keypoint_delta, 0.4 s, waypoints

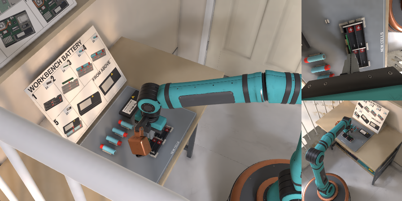R -3 1076 739, 0 100 0, 88 0 -48, 0. Camera 1940, 0 76 65, 100 0 0

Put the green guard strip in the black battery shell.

R500502500504501498496501502
